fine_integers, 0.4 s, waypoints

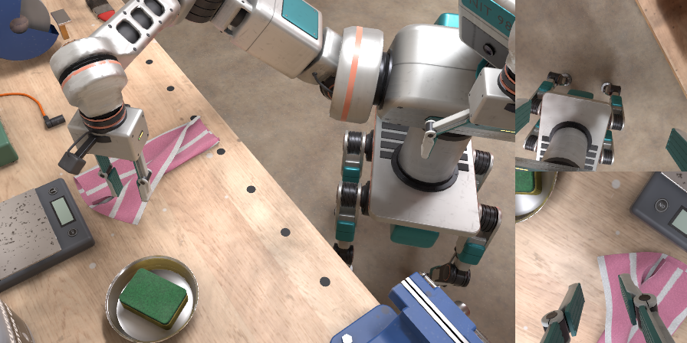R 562 -636 93, 0 0 -100, 0 -100 0, 43. L 434 -64 163, -8 0 -100, 0 -100 0, 144. Camera 1000 -321 765, -61 -12 -78, -20 98 1
56211,-63612,9250,-31388,-30,66,4301,43366,-6411,16327,31362,16,-1290,14397

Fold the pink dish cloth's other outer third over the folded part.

56345,-63947,1679,-31391,116,37,2400,43366,-6426,16317,31363,12,-1290,14400
